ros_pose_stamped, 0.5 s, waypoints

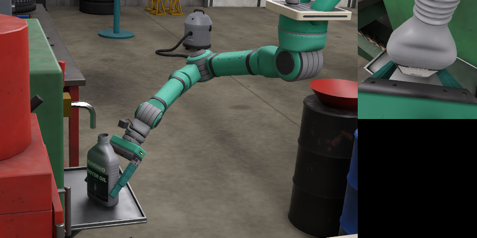R 681 -35 50, 62 31 -72, 45 -89 0, 115. Camera 1000 1638 900, -30 -89 -34, -95 30 6
pose: {position: {x: 0.6807, y: -0.0350, z: 0.0500}, orientation: {x: -0.903, y: -0.213, z: -0.362, w: 0.088}}
gripper: {position: 0.1151}

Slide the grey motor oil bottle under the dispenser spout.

pose: {position: {x: 0.6952, y: -0.0576, z: 0.0502}, orientation: {x: -0.922, y: -0.102, z: -0.371, w: 0.041}}
gripper: {position: 0.1052}
